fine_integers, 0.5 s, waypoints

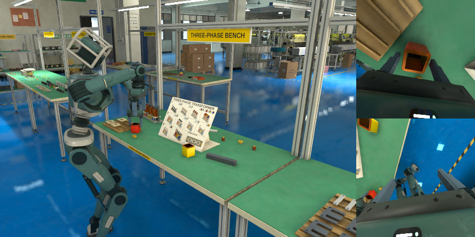R 247 -419 1124, 0 1 -100, -57 -82 -1, 110. L 328 133 855, 0 0 -100, 80 -60 0, 77. Base. Camera -32 -1750 1506, 33 89 -30, 94 -35 0
24677,-41942,112366,-29896,9351,107,11000,32845,13270,85504,28081,14052,-32,7684,0,0,0

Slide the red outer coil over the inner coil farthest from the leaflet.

24668,-41947,112358,-29895,9350,108,11000,32864,13297,85232,28067,14046,-4,5284,-1,11,2
